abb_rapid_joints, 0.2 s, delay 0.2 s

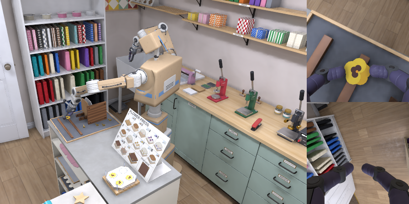R joints 147 22 -116 113 -71 21 36, 422 -205 1192, 42 -7 -91, -69 62 -37, 12, tips 0 -15 146, 0 14 146. L joints 89 58 -118 75 -36 -7 -153, 516 510 876, 47 7 -88, 15 -99 0, 33, tips 0 24 130, 0 -26 131. Torso joints 548. Base. Camera -974 1713 2031, 44 -76 -48, -85 -53 5
T_ROB_R: MoveAbsJ [146.7,21.6,-115.5,112.7,-71.3,21.3,36.2], vmax, fine, tool0;
T_ROB_R: g_MoveTo 12.0;
T_ROB_R: Set_thumb [0.0,-14.9,145.9];
T_ROB_R: Set_index [0.0,13.7,146.1];
T_ROB_L: MoveAbsJ [88.6,58.3,-117.7,75.3,-36.0,-7.1,-152.6], vmax, fine, tool0;
T_ROB_L: g_MoveTo 33.4;
T_ROB_L: Set_thumb [0.0,24.4,130.2];
T_ROB_L: Set_index [0.0,-25.6,130.9];
Set_torso [547.5];
Set_base [0.0,0.0,0.0];

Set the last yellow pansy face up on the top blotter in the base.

T_ROB_R: g_MoveTo 12.7;
T_ROB_R: Set_thumb [0.0,-14.6,145.6];
T_ROB_R: Set_index [0.0,14.2,146.0];
T_ROB_L: g_MoveTo 18.3;
T_ROB_L: Set_thumb [0.0,25.1,129.6];
T_ROB_L: Set_index [0.0,-21.8,129.7];
